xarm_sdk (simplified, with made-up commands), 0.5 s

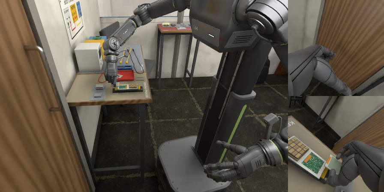R 477 -167 49, 1 -1 -100, 19 98 0, 18, tips 14 18 91, 15 59 92, 5 37 54, -8 34 48, -18 35 43. L 263 374 106, 52 -71 -48, -78 -62 7, 81, tips 13 10 103, 18 -89 104, 3 -90 105, -11 -90 102, -24 -88 86. Base. Camera 531 603 517, -21 -79 -58, -97 26 1
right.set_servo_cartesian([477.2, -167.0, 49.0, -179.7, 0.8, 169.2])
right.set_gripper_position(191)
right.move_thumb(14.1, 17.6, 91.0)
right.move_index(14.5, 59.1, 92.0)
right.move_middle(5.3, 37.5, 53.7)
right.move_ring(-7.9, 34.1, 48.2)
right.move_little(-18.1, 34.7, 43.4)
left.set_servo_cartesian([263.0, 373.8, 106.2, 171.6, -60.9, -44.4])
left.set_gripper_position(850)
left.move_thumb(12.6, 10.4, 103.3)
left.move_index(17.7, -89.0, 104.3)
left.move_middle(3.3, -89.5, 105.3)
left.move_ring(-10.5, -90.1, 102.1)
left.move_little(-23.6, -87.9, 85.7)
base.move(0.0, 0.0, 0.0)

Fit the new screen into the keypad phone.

right.set_servo_cartesian([435.8, -173.3, 31.4, -179.8, 0.2, 169.3])
right.set_gripper_position(35)
right.move_thumb(14.1, 25.1, 88.4)
right.move_index(15.9, 49.7, 88.5)
right.move_middle(5.3, 37.4, 53.7)
right.move_ring(-8.4, 35.0, 47.4)
right.move_little(-17.9, 35.2, 42.6)
left.set_servo_cartesian([263.2, 373.9, 106.1, 171.7, -60.9, -44.4])
